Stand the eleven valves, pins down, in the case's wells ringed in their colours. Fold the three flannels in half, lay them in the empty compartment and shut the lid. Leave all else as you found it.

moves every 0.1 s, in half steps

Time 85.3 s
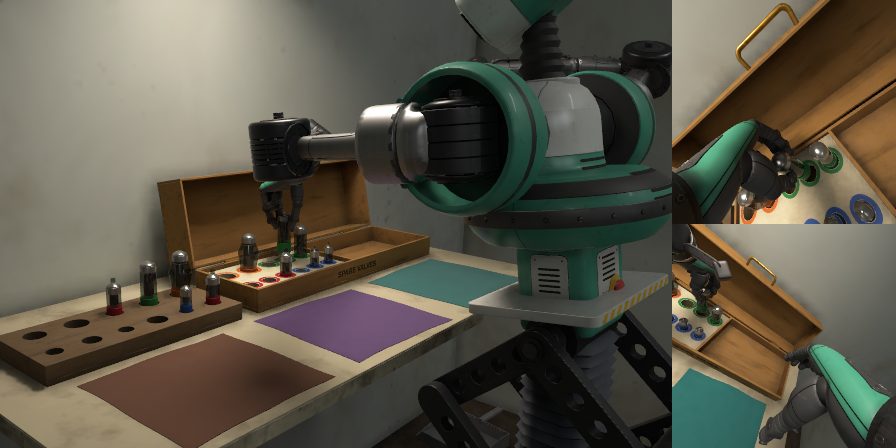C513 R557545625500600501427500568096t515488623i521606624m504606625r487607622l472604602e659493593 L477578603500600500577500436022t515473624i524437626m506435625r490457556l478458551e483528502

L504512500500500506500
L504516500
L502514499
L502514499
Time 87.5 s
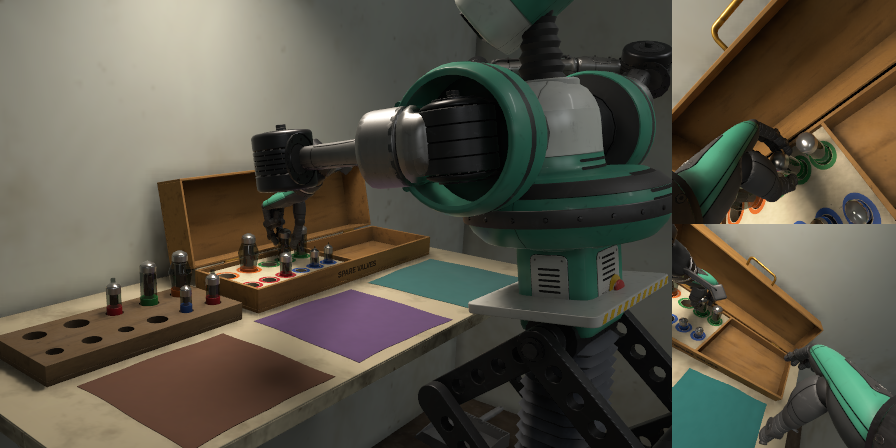C513 R557545625500600501427500568096t515488623i521606624m504606625r487607622l472604602e659493593 L478588603497600500577502436030t515477624i524433626m506431625r490458556l478459551e484533503

Li500491500l500501504
Lr500501507
Ll501503504
Lr500501505l501502503
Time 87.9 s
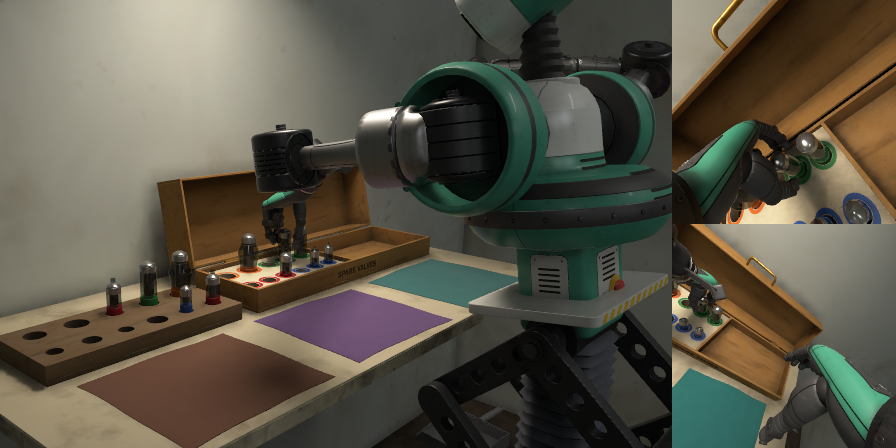C513 R557545625500600501427500568096t515488623i521606624m504606625r487607622l472604602e659493593 L478588603497600500577502436043t515482624i524424626m506425625r490459563l478460555e484533503

Lr500500502l501501503
Lr500500501
hold
Ll500500501
hold
L499498498
L499484498
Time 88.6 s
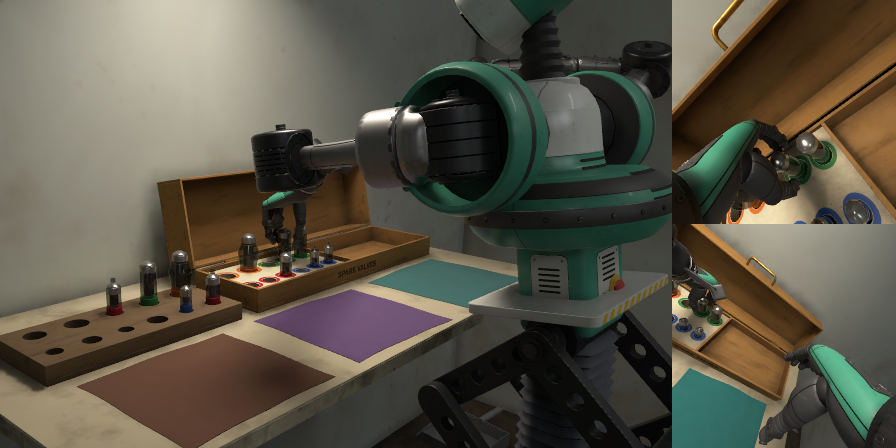C513 R557545625500600501427500568096t515488623i521606624m504606625r487607622l472604602e659493593 L478587603497600500577502436044t515483624i524424626m506424625r490460566l479461560e484533503

L500466500
L498442501499500498500e496470500
L496428495500500496500e491462495
L479428476
